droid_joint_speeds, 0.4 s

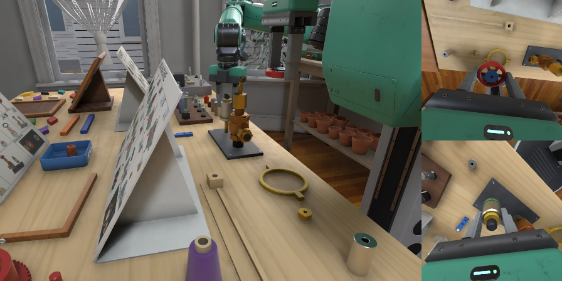R joints 107 59 -113 134 -89 78 22, 388 -243 111, 0 0 -100, -78 62 0, 41. L joints 114 39 -91 126 115 -90 87, 382 117 271, -1 0 -100, 0 -100 0, 59. Torso joints 528. Base. Camera 607 578 344, -18 -90 -40, -98 20 0

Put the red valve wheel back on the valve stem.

[0.02, 0.00, -0.03, 0.01, -0.01, -0.02, 2.25, 0.72, 0.00, 0.00, 0.00, 0.00, 0.00, 0.00, 0.00, 0.56, 0.002, 0.000, 0.000, 0.000]
